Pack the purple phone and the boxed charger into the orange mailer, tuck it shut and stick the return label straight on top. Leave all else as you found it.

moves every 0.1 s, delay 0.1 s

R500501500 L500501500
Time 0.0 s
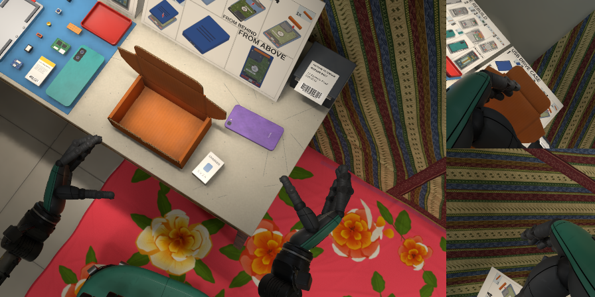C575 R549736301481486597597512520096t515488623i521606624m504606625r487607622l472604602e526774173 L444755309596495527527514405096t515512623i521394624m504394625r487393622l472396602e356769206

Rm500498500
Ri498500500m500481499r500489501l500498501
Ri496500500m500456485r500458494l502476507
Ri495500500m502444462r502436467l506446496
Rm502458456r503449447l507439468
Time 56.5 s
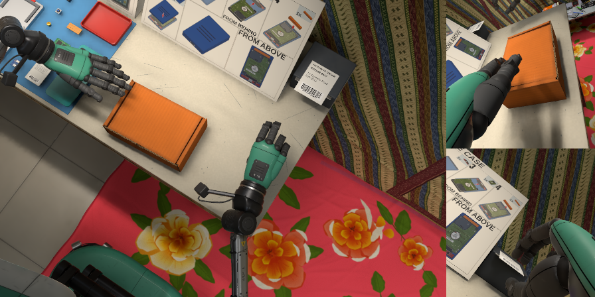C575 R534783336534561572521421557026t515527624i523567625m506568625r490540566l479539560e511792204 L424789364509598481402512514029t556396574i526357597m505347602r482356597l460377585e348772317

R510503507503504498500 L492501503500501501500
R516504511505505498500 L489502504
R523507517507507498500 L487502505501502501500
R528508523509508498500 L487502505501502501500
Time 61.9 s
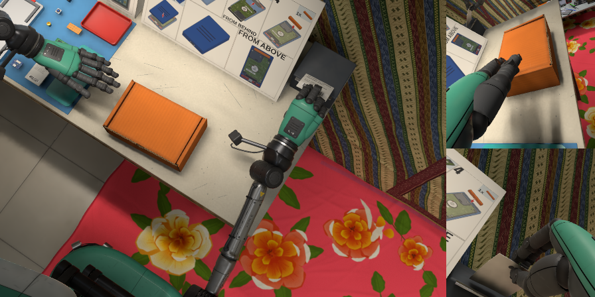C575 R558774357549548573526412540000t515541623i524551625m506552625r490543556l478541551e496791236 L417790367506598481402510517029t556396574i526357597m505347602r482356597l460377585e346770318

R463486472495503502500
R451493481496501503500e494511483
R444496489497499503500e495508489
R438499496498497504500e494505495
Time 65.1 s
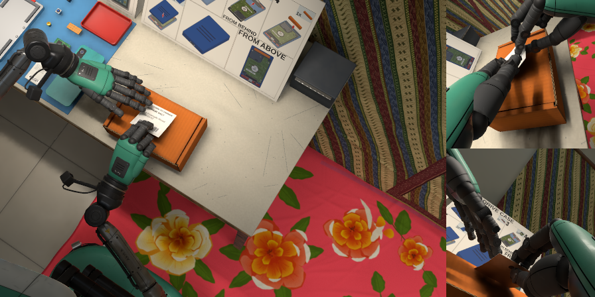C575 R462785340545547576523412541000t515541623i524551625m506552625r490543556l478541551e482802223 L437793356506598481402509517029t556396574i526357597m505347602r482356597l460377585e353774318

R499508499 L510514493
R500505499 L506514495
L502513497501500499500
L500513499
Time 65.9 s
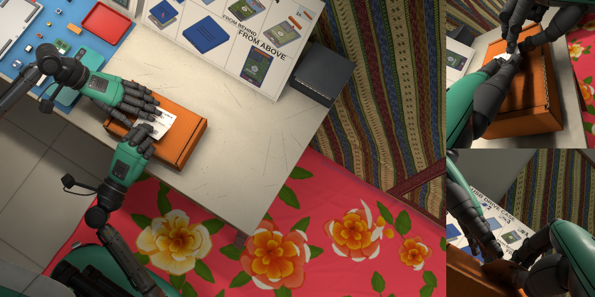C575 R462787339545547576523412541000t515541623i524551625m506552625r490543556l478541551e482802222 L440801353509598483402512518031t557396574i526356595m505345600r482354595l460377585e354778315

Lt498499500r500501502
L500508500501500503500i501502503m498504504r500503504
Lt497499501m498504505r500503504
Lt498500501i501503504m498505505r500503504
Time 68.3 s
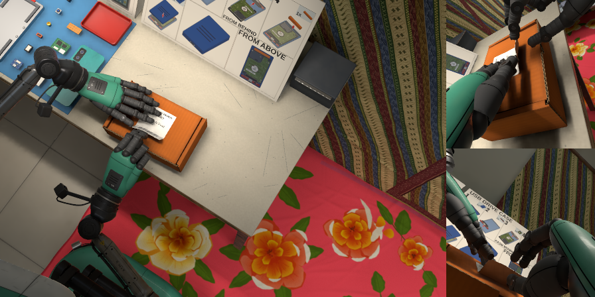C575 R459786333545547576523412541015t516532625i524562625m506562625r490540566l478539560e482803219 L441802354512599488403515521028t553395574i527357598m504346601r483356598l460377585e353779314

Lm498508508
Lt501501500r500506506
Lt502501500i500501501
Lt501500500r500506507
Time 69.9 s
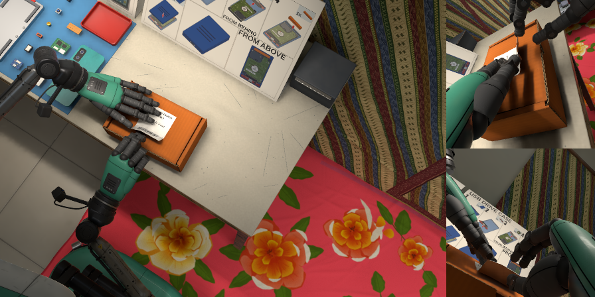C575 R458786331545547576523412541015t516532625i524562625m506562625r490540566l478539560e481804218 L441801353512599488403514521029t555396574i527356596m504347603r482356599l460377585e353779314

R489492478500498500500 L496495493503501497500r500502502
R488490478 L495502488505502492500r500499498
R489491480e500501493 L495510486505503489500m501499499r501497497
R492492485500500500500 L496516488504502491500m502494494
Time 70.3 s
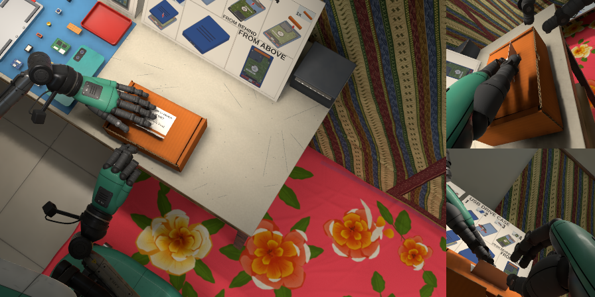C575 R453782323543547577522412541015t516532625i524562625m506562625r490540566l478539560e481805213 L440800350519598493405520524025t555396574i527356596m502355610r482358601l460377585e349780311

R495493489 L498518494502501495500m502493493
R496495492 L499518497m501495494r500499498
R497496494 L500515498m500498498r500498498
L500511499m501500501r500501500
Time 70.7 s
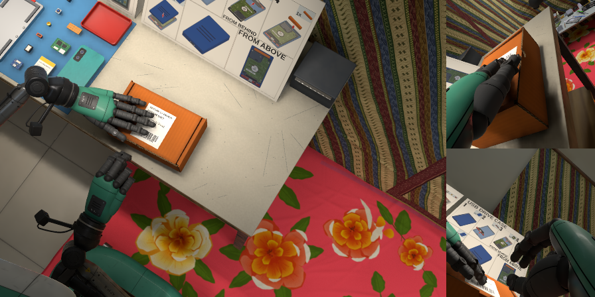C575 R451779318543547577522412541015t516532625i524562625m506562625r490540566l478539560e481805211 L439806348526596496407527525030t555396574i527356596m504345600r482354597l460377585e344784306

R500500499 Lm501501501r500501500
Lm501503504r500501500
Lm501505505r500502503
Lm501506507r500502502
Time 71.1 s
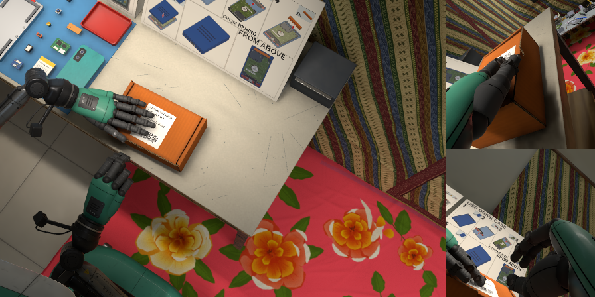C575 R451778318543547577522412541015t516532625i524562625m506562625r490540566l478539560e481805211 L439807348528596495408528525031t555396574i527355594m504344599r482353595l460377585e344784305

Li500502503m501506507
Li500502503m501507507r501503503
L499504499i500503503m501507507
L498500499i500504504m501504503r501503503
L498498497502501503500i500504503m501507506r501503503
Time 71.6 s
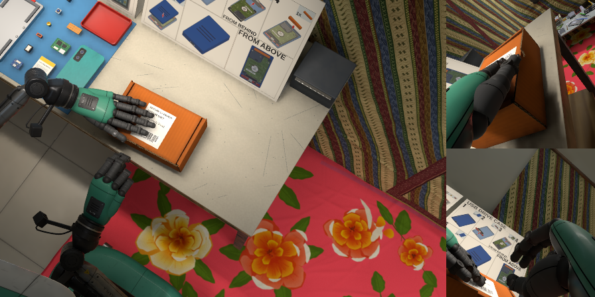C575 R451778318543547577522412541015t516532625i524562625m506562625r490540566l478539560e481805211 L439806348529596495408529525030t555396574i527356597m504346601r482355597l460377585e344784305

L497496495504501502500i500501501m502503501r501503503
L497500494505501501500r500500501
L498507496504501501500i500498498m502500497r499499499
L499511498m501499497r499498498
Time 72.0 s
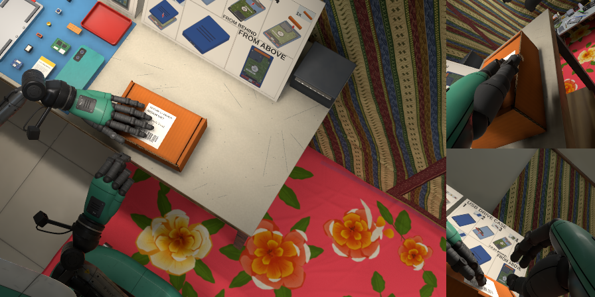C575 R451778318543547577522412541015t516532625i524562625m506562625r490540566l478539560e481805211 L439804346528596499408527527027t555396574i527358599m505349604r483358600l460377585e342784304

L500510499i500499499m501498496r499498498
Lm501497496
Li501501502m502502503
Li501503503m501503505
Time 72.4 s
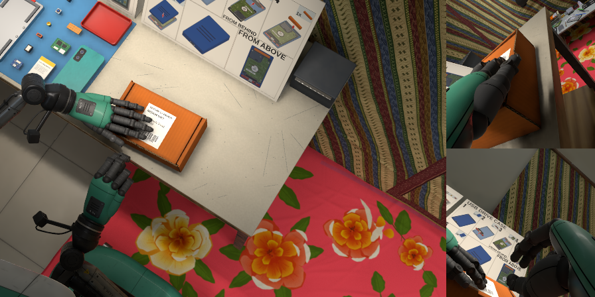C575 R451778318543547577522412541015t516532625i524562625m506562625r490540566l478539560e481805211 L438807346529596500408528528031t555396574i526354594m504345597r482354596l460377585e341785303

Li501502503m501504506r501501502
Li502502502m500504506
Rt499498500i500502500m500503500 Li501503504
R503503503499498501500t499492500i500508500m500508500 L500501499i501503503m500504506r501502502
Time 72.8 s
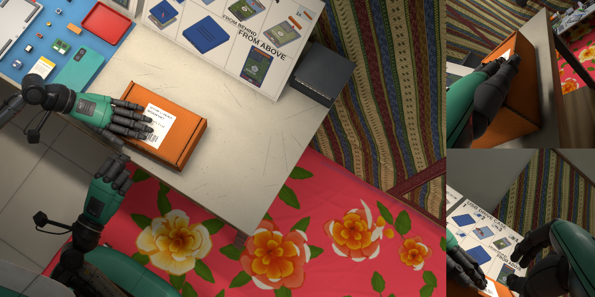C575 R451778318543547577522412541015t516532625i524562625m506562625r490540566l478539560e481805211 L438807346529596500408528528031t555396574i527354594m505345599r482354597l460377585e341785303

R506504506497495502500t500487500i500513501m500513500 L500497499i501503503m500504506r501502502
R510504509494492502500t500483499i500517500m500516500 L500489501500500503500i501503503m500504505r500501500
R511504510491489503500t500484500i500515500m500515500 L500481502499498503500i501501501r500499499
R510500508488487504500m500510500 L500472505496494502500i501499498m500501500
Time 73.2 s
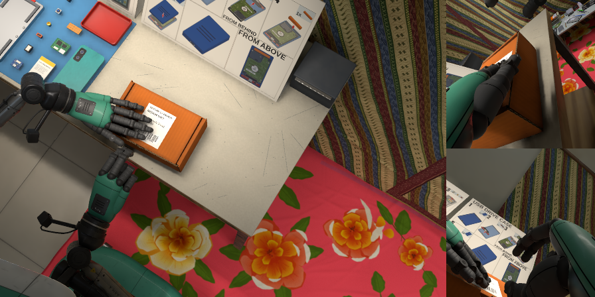C575 R453779320537551578521414546039t515520625i524574626m506574625r490540566l478539560e484805210 L438804346528596500408527528027t555396574i527359600m505348604r483356599l460377585e342784303

R506496503485487505500e518494506 L501467506493490502500i500497496m500498497
R499492497485489505500e512495511 L502464505490486503500m500497497
R493491492487492504500i500501500e503497513 L502466503487484504500
R490492491490496503500e496499512 L501471500487484505500i500496496
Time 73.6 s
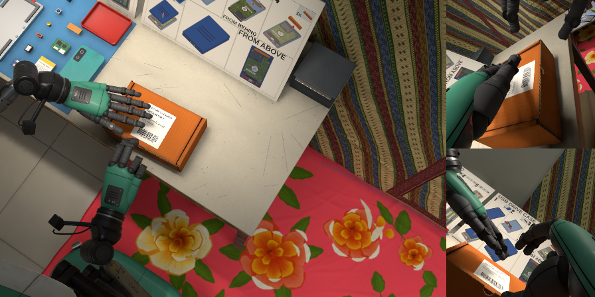C575 R454778321521567572517425564060t515509625i524584625m506584625r490540566l478539560e490802212 L439792348525597495404526514026t555396574i527361602m505348603r483355598l460377585e342780308

R491494491493498502500 L500476497489486505500
R494498494 L499483495493491504500
R498500497499500501500 L499490496496494503500i500497497
L499496497i500498497
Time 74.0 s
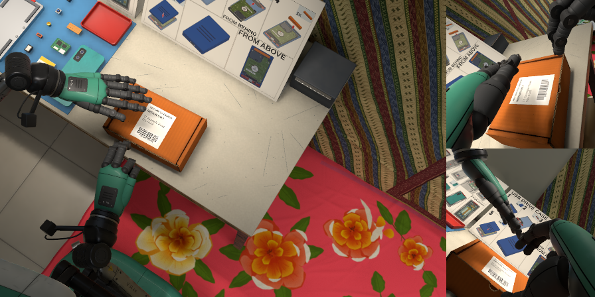C575 R451776318516574565517433572060t515509625i524584625m506584625r490540566l478539560e489802215 L439781347521597485402520491028t555396574i527358599m505347602r483355598l460377585e343776311

Li500497497
Li500500499
L500501500
hold
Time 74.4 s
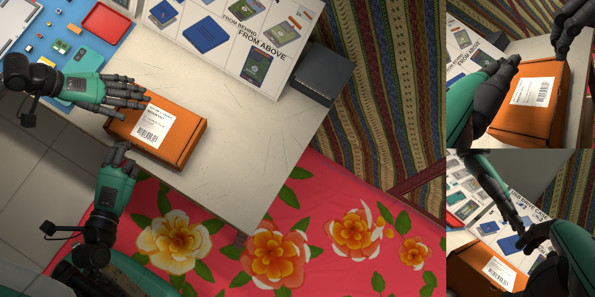C575 R451776318516574565517433572060t515509625i524584625m506584625r490540566l478539560e488802215 L438780346520597484402518489030t555396574i527355596m505347602r483355598l460377585e343776312

hold
Li500501500
hold
Li500497496
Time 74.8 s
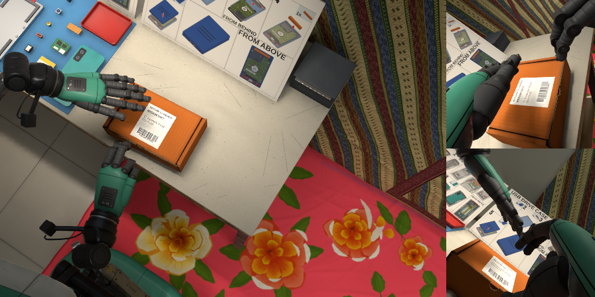C575 R451776318516574565517433572060t515509625i524584625m506584625r490540566l478539560e488802215 L438780346520597484402518489027t555396574i526361602m505347602r483355598l460377585e343776312

hold
hold
hold
hold
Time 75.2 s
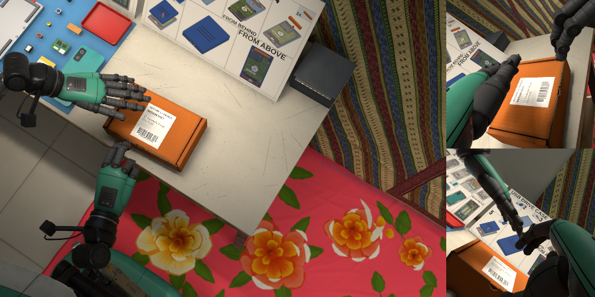C575 R451776318516574565517433572060t515509625i524584625m506584625r490540566l478539560e488802215 L438780346520597484402518489027t555396574i526360601m505347602r483355598l460377585e343776312

hold
hold
hold
hold
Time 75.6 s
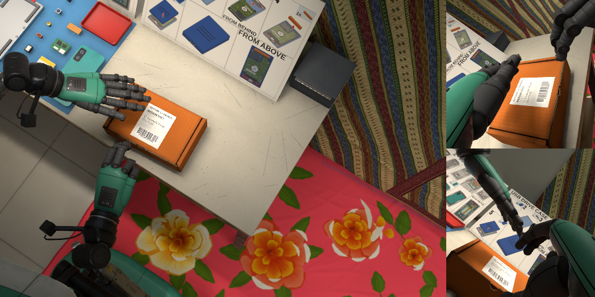C575 R451776318516574565517433572060t515509625i524584625m506584625r490540566l478539560e488802215 L438780346520597484402518489027t555396574i526360601m505347602r483355598l460377585e343776312

hold
hold
hold
hold
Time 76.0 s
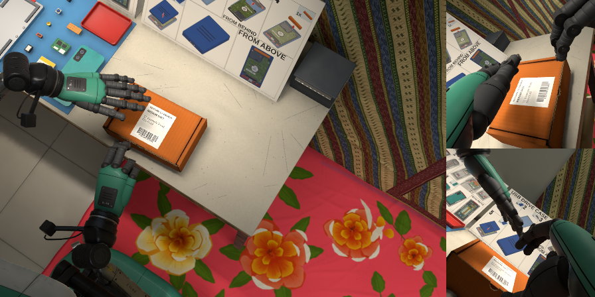C575 R451776318516574565517433572060t515509625i524584625m506584625r490540566l478539560e488802215 L438780346520597484402518489027t555396574i526360601m505347602r483355598l460377585e343776312

done
